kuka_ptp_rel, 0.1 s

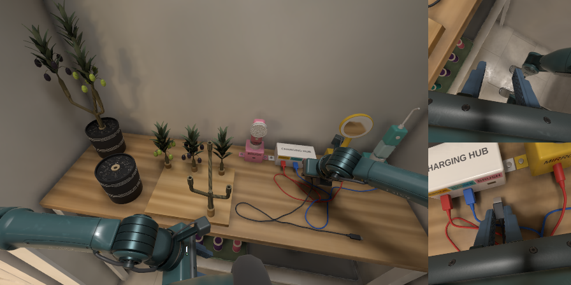R joints 64 43 -89 85 -138 52 63, 593 -244 42, 54 -2 -84, -5 -100 -1, 15. L joints 45 50 -89 133 -141 52 11, 271 49 55, 13 -53 -84, -97 -25 0, 42. Torso joints 495. Base. Head 8 42. Camera 112 12 579, 73 11 -67, 14 -99 0

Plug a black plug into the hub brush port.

R: PTP_REL {A1 -0.03, A2 -0.14, A3 0.03, A4 -0.27, A5 0.06, A6 -0.10, A7 -0.13}
R: GRIP(0.0)
